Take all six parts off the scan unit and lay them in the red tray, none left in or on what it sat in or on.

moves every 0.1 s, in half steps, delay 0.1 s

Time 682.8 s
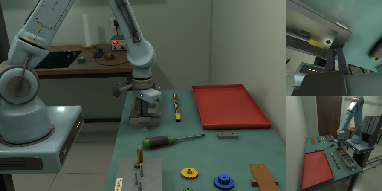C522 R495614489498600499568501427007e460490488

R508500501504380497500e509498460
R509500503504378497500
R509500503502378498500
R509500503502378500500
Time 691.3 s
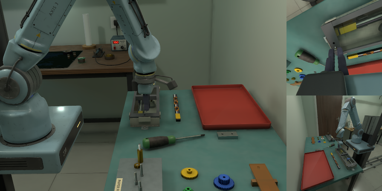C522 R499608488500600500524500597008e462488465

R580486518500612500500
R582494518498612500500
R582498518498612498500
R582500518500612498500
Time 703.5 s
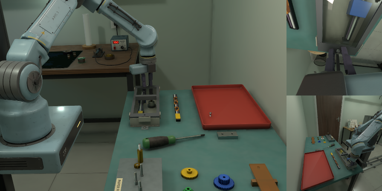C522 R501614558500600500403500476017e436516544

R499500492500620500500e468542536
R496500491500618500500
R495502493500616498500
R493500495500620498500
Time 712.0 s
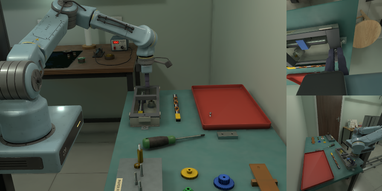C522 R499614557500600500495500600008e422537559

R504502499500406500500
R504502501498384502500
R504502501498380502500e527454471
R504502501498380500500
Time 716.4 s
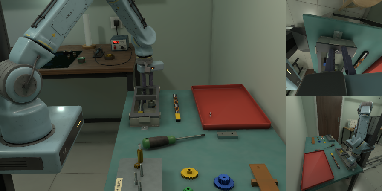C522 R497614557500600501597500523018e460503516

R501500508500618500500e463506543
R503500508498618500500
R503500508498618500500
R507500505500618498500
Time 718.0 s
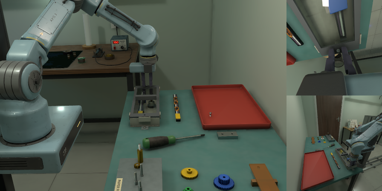C522 R501614557500600500402500520018e433520548

R495500493500618498500e467548534
R493500493500620498500e469548532
R492502499502618500500e471552530
R492502503502610500482
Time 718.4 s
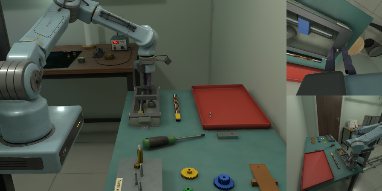C522 R500614556500600500454500589018e426530556

R494502503500570500500
R498500500500524500500
hold
hold
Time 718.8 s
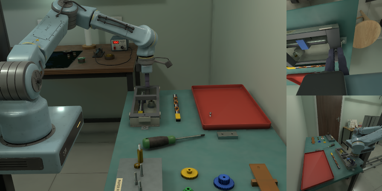C522 R499614557500600500495500600008e422537559

hold
R500500500500492500500
R502500500500450500500
R504500499498406500500
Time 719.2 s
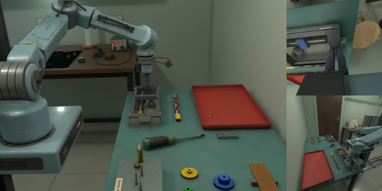C522 R499614557500600500488500599008e422537559

R504500501498384500500
R504500501498380500500
R504500501500380500500
R504500501500382502500e529458468
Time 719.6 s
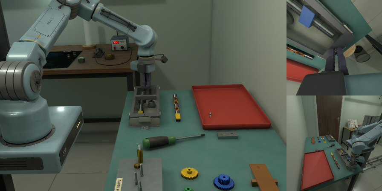C522 R500614557500600500418500557008e427527553

R502500502498380500500
R502500502498380500500
R502500502498380500500
R502500502498380500500
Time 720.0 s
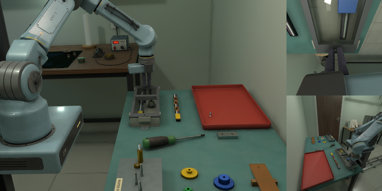C522 R500614558500600501404500471008e433518546

R502500502498382500500
R502500502500382500500
R502500502500380500500
R502500500500382498500e529480467
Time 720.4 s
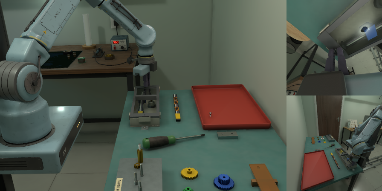C522 R499614559499600500463500407008e441510537

R502500500500382498500
R502500500500380500500
R502500500500380500500
R502500500502382498500
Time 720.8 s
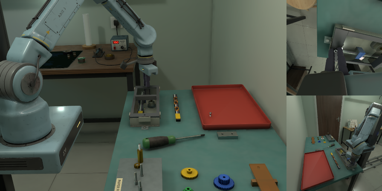C522 R498614558499600500549500413007e448506530

R502500500502380500500
R504500499502380500500e531494468
R504500499502382500500
R504500499502380500500
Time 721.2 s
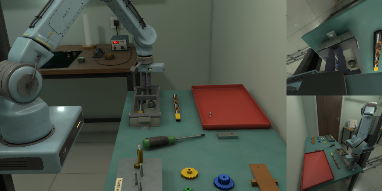C522 R498614557499600500599501484007e455504522

R504500499502382500500
R504500499502382500500
R504500499502380500500
R504500501502382500500
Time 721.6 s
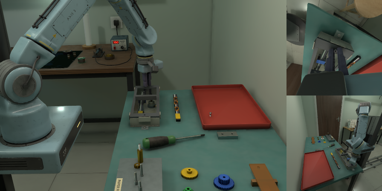C522 R498614557500600500575500566007e462504514

R506500501500380502500
R504500501500380502500e531510470
R504500501502380502500
R505500503502390502510
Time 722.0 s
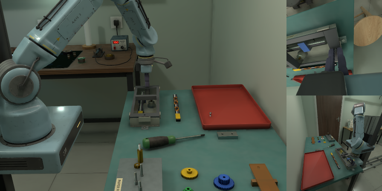C522 R499613557500600500495500600007e469505507

R504500501500430500500
R502500502500474500500
hold
hold
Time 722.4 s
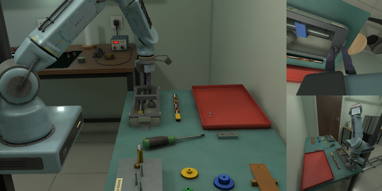C522 R500613557500600500454500589018e473507503

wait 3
R498502500
hold
hold
R495500497500550500500
R495500493500600500500
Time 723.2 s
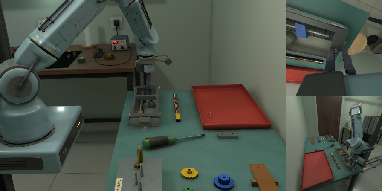C522 R500613557500600500454500589018e473507503

R495498495500618500500e464482529
R493500497500618500500
R492500501500620498500
R492500503500620498500
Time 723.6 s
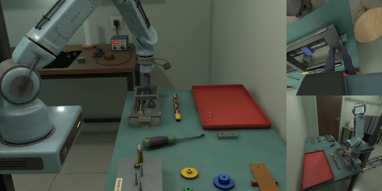C522 R498614556500600500532500595018e467504509

R495500507500620500500
R495500509500620500500
R497500509500618500500
R499500508500616498500e463504541
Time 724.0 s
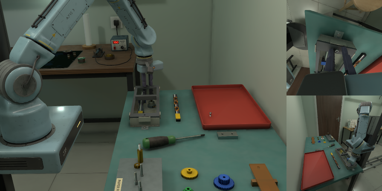C522 R497614557500600500594500533018e460503516

R501500508500618500500e461506543
R501500508500618500500e465510541
R505500505498618500500
R507500505498620500500
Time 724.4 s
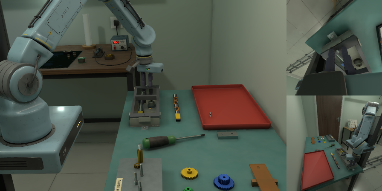C522 R497614559500600501586500448018e452504524

R507500505500618500500
R509502503500618498500
R508500501500618498500
R508500499500618500500
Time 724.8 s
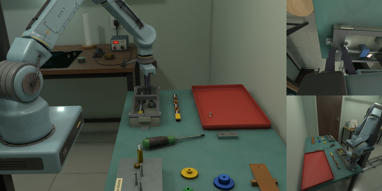C522 R499614560500600500513500401018e445508532

R508500497500618500500e468526540
R508502497500618500500e467530542
R505500495502620498500
R505500491502620498500
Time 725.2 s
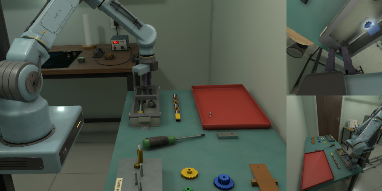C522 R500614559500600500431500427018e439513541

R503500491500618500500
R501502492500616500500
R499502492502618500500
R497500492502620500500e468546536
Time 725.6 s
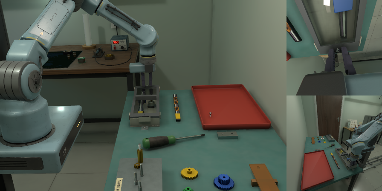C522 R501614557500600500400500508018e432520548

R493500495500618500500
R490502500500610500482
R494500501500570500500
hold
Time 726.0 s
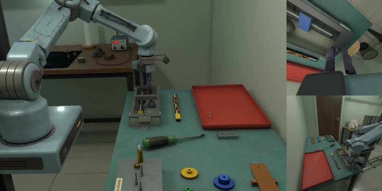C522 R500614557500600500442500582016e425530555

hold
hold
hold
R502500500500492498500
